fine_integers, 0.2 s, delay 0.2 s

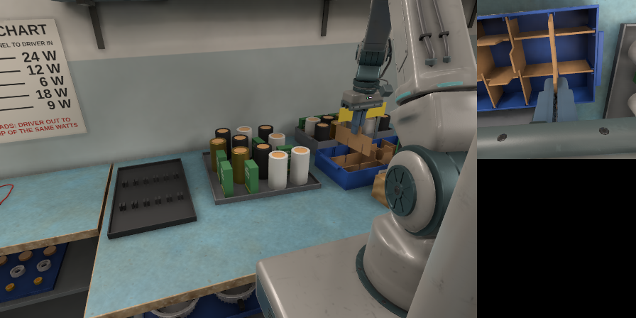R 525 -235 160, 4 1 -100, -3 100 1, 2. Base. Camera -161 332 486, 86 -24 -45, -28 -96 -3
52496,-23537,15984,-409,31042,132,217,0,0,0

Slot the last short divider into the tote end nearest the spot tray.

52431,-23644,14806,-415,31020,71,0,-3,0,4
